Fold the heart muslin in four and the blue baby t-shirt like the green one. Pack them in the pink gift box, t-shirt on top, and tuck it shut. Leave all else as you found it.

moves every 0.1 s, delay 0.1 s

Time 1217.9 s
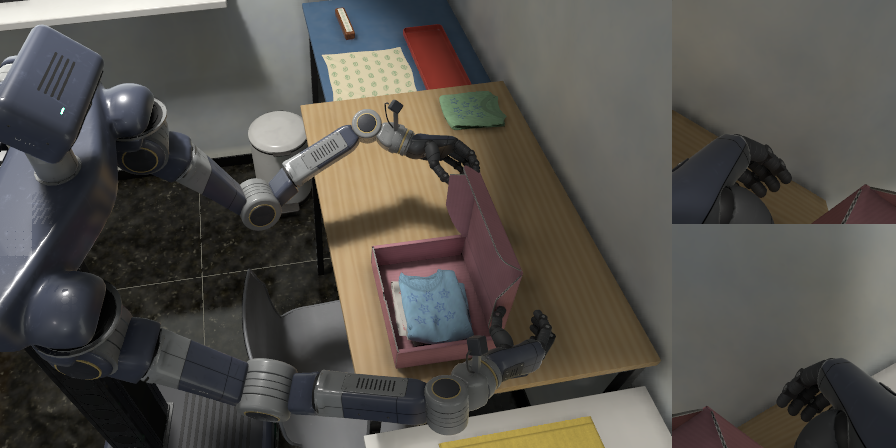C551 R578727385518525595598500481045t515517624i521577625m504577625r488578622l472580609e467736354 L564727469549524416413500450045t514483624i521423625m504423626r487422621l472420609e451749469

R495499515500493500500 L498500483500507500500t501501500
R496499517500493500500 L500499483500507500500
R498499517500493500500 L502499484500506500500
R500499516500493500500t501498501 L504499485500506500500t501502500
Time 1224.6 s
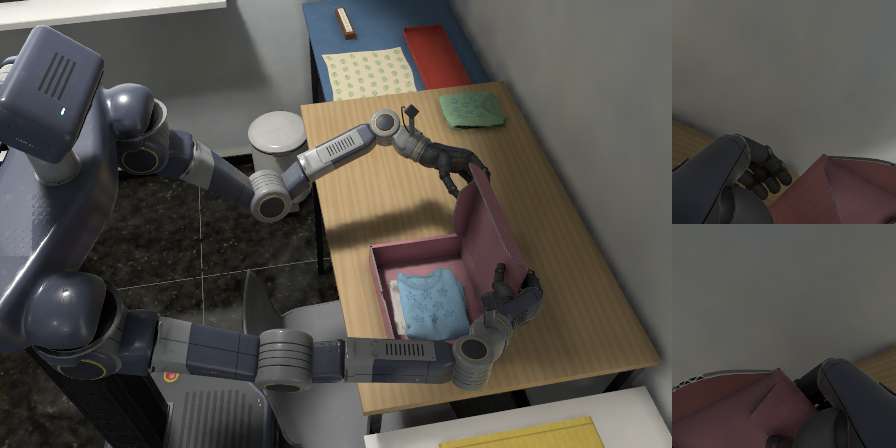C551 R578727410497524597600500503009t515533624i521557625m504557625r487558622l473559609e475721360 L567727458531524408405500468041t515481624i521425625m504425625r488425622l473422610e457743470

L504499492
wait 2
Lt501500500
Li500501500m500501500r500502500
L500499497i500509500m500510500r500511500l500509500
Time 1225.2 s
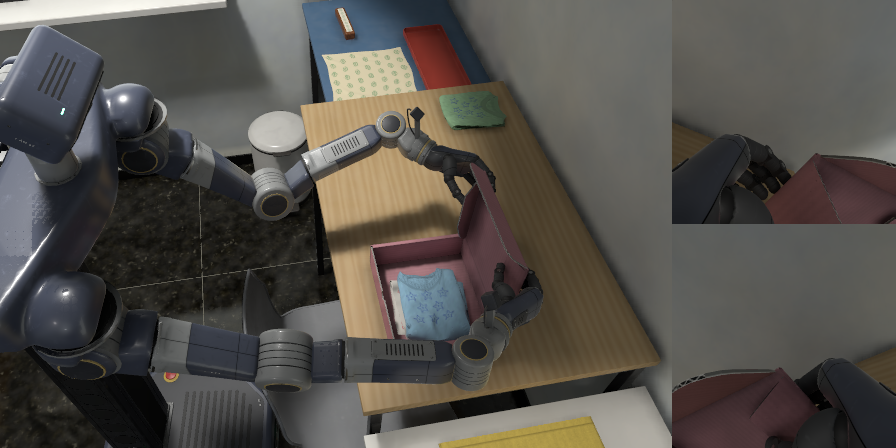C551 R578727410497524597600500503010t515532624i521558625m504557626r487558622l473559609e475721360 L569727456529524407404500470042t515482624i521425625m504425625r488425622l473422610e459741470

L502499494i500511500m500512500r500513500l500511500
L502499493i500511500m500512500r500512499l500510500
L502499493t500497500i500499500m500499500r500502499
L502499494t501492499i500498499m500496499
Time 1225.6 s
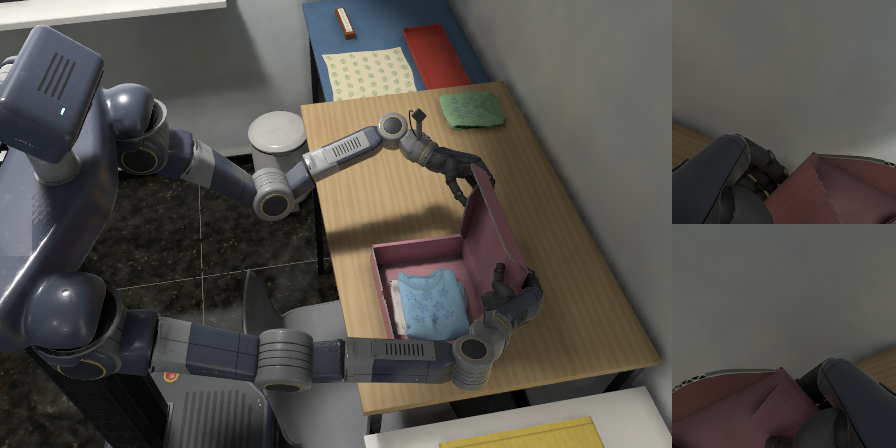C551 R578727410497524597600500503010t515532624i521558625m504557626r487558622l473559609e475721360 L570727454529524407404500470031t515482624i521436625m504436625r488437622l472432610e460740469

L502499495t501489498i500500499m500499499r500501500
L502500496t501491499i500503500r499500500l500503500
Rm500499500 L502499497r500501500
Rl500501500 L500499498l500502499
